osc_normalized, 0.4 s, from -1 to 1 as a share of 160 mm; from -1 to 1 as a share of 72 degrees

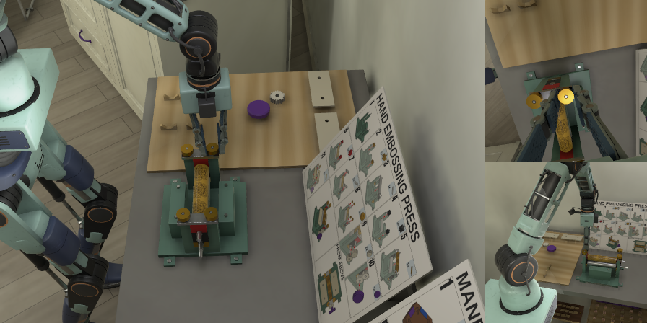R 494 -145 154, 1 0 -100, 100 9 1, 26. Base. Camera 575 -965 1046, -1 65 -76, 100 -2 -3

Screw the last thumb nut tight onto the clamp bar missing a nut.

[0.002, 0.005, 0.000, -0.001, 0.000, -0.568, 0.80, 0.000, 0.000, 0.000]
